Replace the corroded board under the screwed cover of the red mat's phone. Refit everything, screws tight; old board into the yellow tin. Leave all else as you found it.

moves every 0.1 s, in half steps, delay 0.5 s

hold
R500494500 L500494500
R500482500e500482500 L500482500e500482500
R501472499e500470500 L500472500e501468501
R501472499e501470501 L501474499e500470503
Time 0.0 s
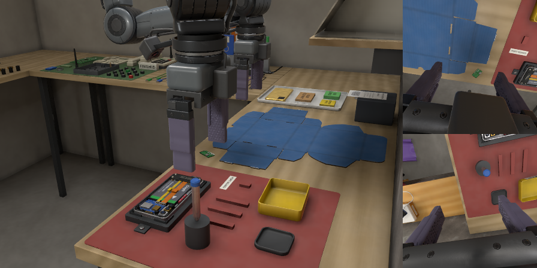C521 R496555373500600500545500589094e430458361 L526564478500600500455500411094e447524516

R499486501 L500486500e500484500
L499496501
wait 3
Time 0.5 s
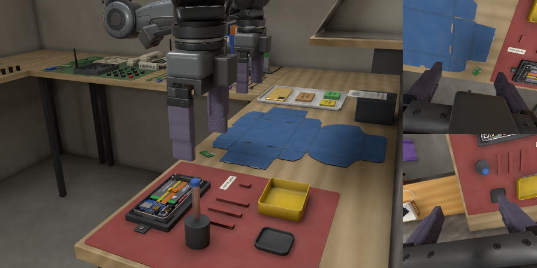C521 R497550373500600500545500589094e430454361 L526559478500600500455500411094e447521516

B501502500
B503512500
B507527500
B510540500
B512547500
B512547499
B510539499
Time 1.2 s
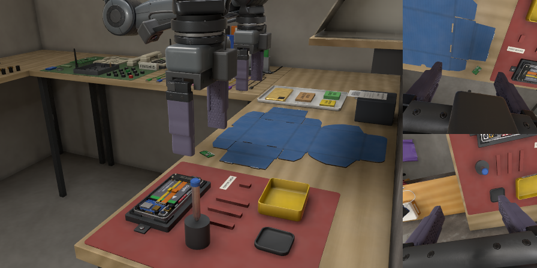C521 R497549373500600500545500589094e430452361 L526558479500600500455500411094e447519516

B507525500
B503509500
hold
hold
hold
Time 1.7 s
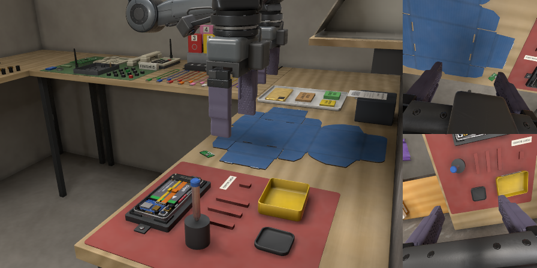C521 R511549389500600500545500589094e444452378 L541558495500600500455500411094e461519532

hold
hold
hold
hold
Le501498487
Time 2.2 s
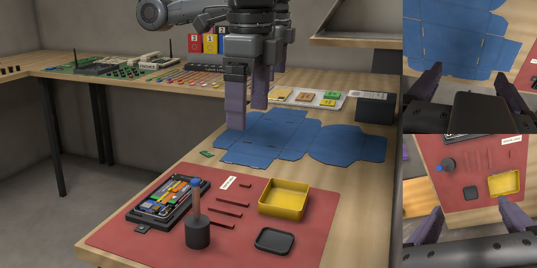C521 R515549394500600500545500589094e449452382 L545558499500600500455500411094e466519537

Le501494479
Le501494479
L497500503
L486500511e484500490
L470502524
L455508537
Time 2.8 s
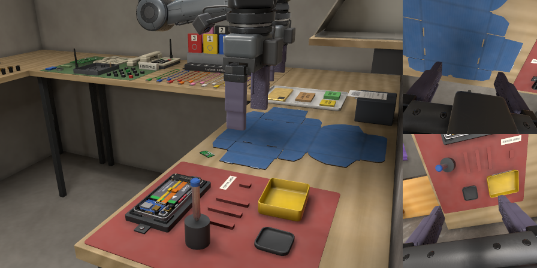C521 R515549394500600500545500589094e449452382 L545558500500600500455500411094e466519536

L463510531
L484506513
hold
hold
hold
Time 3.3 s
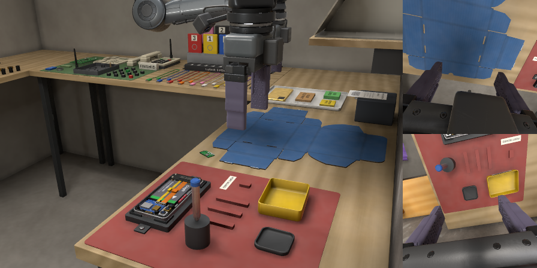C521 R515549394500600500545500589094e449452383 L542558502500600500455500411094e462518533

hold
L497502503
L489508511e487504513
L477518520500498503500e475510528
L468526530e462512544
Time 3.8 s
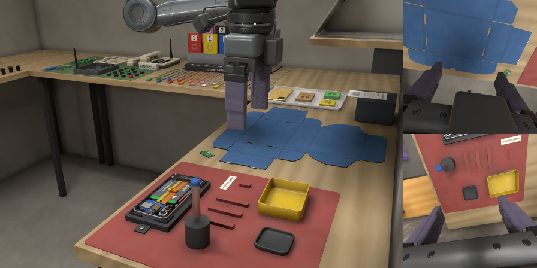C521 R515549394500600500545500589094e449452383 L537559506500600500455500411094e457519534

L458532537e451510555
L453532541e445508564
L449530543e442504567
L448528541e445498564
L452522537e451494558
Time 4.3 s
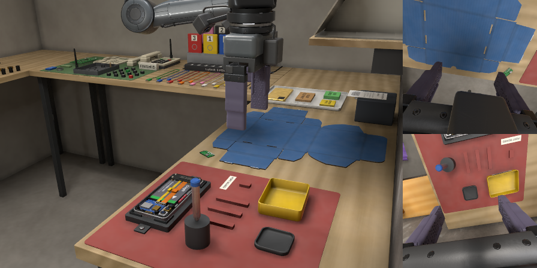C521 R515549394500600500545500589094e449452383 L535561509499600500456500410094e454520537

L460516531500502497500e459492550
L470510521e470494535
L482506513e484496518
hold
hold
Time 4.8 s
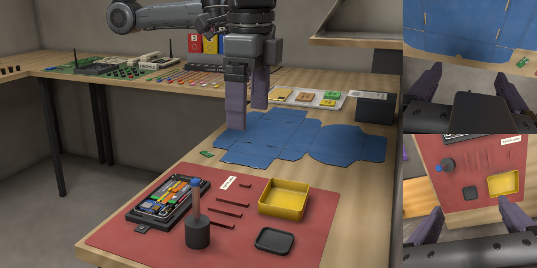C521 R515549394500600500545500589094e449452382 L521570520499600500456499410094e439522554

hold
hold
R501502501
R507506507500494497500
R516512518497486492500e496520501
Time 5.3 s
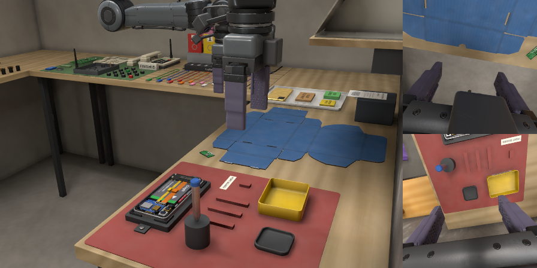C521 R515549394500600500545500589094e449452382 L515572525500600500455500411094e432521562

R524518527496478487500e492536503
R533522532494472483500e489548506
R541522535491468477500e483556506
R544520532487466476500e477564509
R541516521483468475500e473568510
R537510508477474477500e466570511
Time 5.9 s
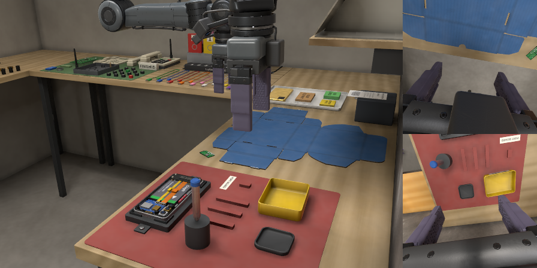C521 R517551396503600499540500592094e449454383 L515572525500600500455500411094e432521562

R524504490473480482500e462572513
R511502475472484486500e456570513
R496500456470490493500e455564514
R481500445469496500500e456558516
R472502441472500506500e458550514
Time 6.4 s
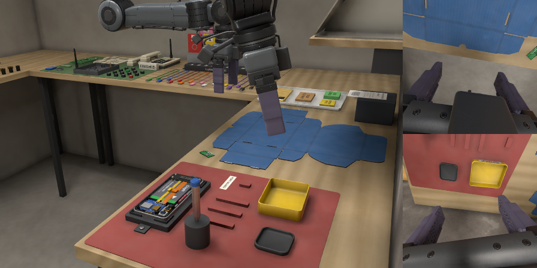C521 R528556404524597493511504599094e444470385 L515572525500600500455500411094e432520562

R464502445476502507500e462540513
R465502453480504509500e467530510
R472502466486504509500e477520509
R484502482e489510506
R494502492497500503500
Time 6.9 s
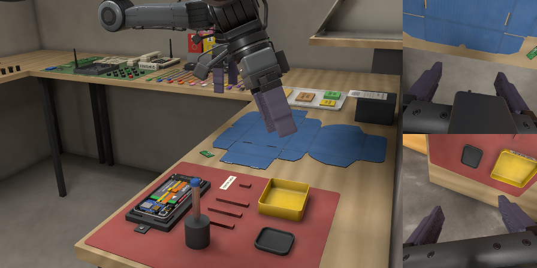C521 R528557394534589469500533594094e433488389 L515572525500600500455500411094e432521562

R497500497499500501500
hold
hold
R501500501
R504498504501500499500
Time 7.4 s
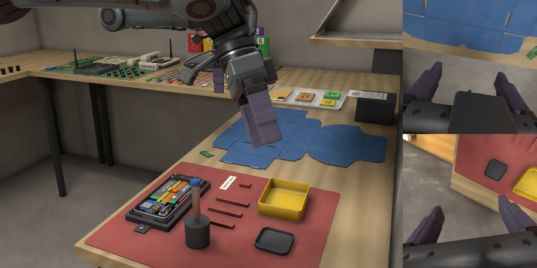C521 R521557385527586457499545590094e425496392 L515572525500600500455500411094e432521562

R513492513501500496500e497512511
R524486524504502493500e494524525
R527478532507504490500e492532537
R526472531510508487500e489540545
R513472521511514489500e485546555
R494476508516520493500e478548565
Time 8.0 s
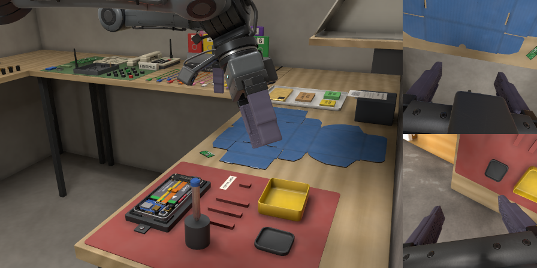C521 R521557385527586457499545590094e425496392 L515572525500600500455500411094e432521562

R472486494520524497500e472546571
R445504485523528503500e468544572
R424520480525528508500e466540574
R408530482528528511500e465534572
R401536486528526511500e465526567
